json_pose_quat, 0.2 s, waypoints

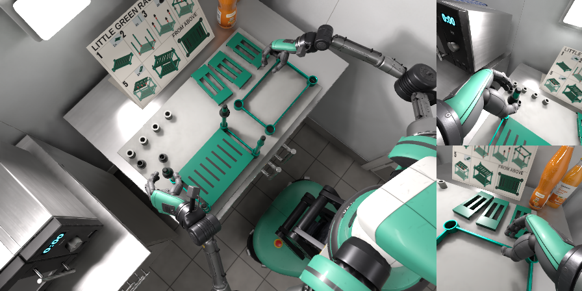R 608 -288 65, 1 44 -90, 100 -1 0, 28, tips 15 26 124, 24 68 125, 6 68 125, -10 41 66, -21 39 59. L 587 268 204, 54 -52 -66, -71 -71 -2, 40, tips 15 -19 124, 24 -74 125, 7 -74 126, -10 -41 65, -21 -39 60. Base. Camera 382 273 1069, 17 -20 -97, -76 -65 0
{"right": {"position": [0.608, -0.288, 0.065], "rotation": [0.158, -0.693, -0.685, -0.160], "gripper": 0.028, "thumb": [0.015, 0.026, 0.124], "index": [0.024, 0.068, 0.125], "middle": [0.006, 0.068, 0.125], "ring": [-0.010, 0.041, 0.066], "little": [-0.021, 0.039, 0.059]}, "left": {"position": [0.587, 0.268, 0.204], "rotation": [0.147, 0.840, -0.352, 0.386], "gripper": 0.040, "thumb": [0.015, -0.019, 0.124], "index": [0.024, -0.074, 0.125], "middle": [0.007, -0.074, 0.126], "ring": [-0.010, -0.041, 0.065], "little": [-0.021, -0.039, 0.060]}, "base": [0.000, 0.000, 0.000]}

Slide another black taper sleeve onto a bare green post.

{"right": {"position": [0.608, -0.287, 0.065], "thumb": [0.015, 0.025, 0.124], "ring": [-0.010, 0.041, 0.067]}, "left": {"position": [0.590, 0.298, 0.213], "rotation": [0.152, 0.838, -0.360, 0.381], "index": [0.023, -0.073, 0.125], "ring": [-0.010, -0.041, 0.066]}}
